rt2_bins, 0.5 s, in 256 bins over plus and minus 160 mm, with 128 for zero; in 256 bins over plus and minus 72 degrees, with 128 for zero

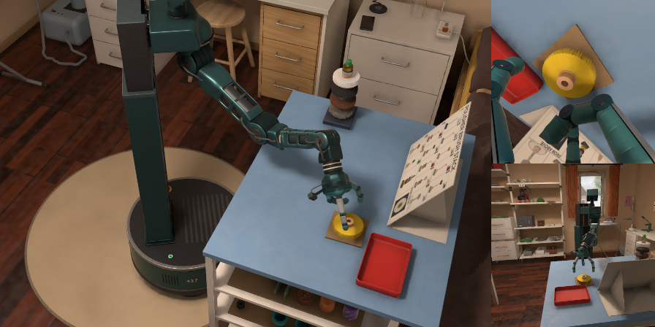R 495 -528 82, 24 -17 -96, 12 98 -15, 97, tips 0 -75 153, -19 -11 99, -64 37 153. Base. Camera 2 -1736 1545, 10 70 -70, 99 -14 1

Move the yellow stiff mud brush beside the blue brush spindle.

0 127 128 112 128 128 128 89 128 129 128 128 128 128 128 128 128 128 128 128
